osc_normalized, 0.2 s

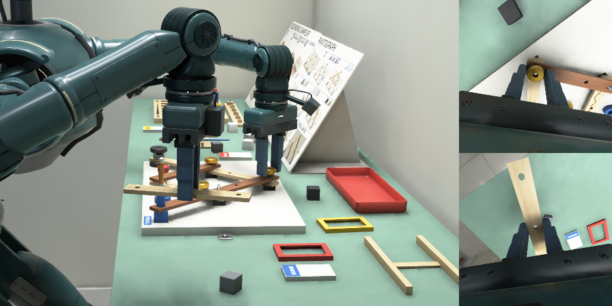R 307 -411 139, -1 -1 -100, 25 97 -1, 24. L 487 34 43, 0 0 -100, -75 -66 0, 32. Base. Camera 260 -1401 442, 10 96 -25, 100 -10 2

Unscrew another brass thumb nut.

[0.000, 0.000, 0.000, 0.000, 0.000, 0.000, 0.66, 0.000, 0.000, 0.000, 0.000, 0.000, 0.680, 0.63, 0.000, 0.000, 0.000]
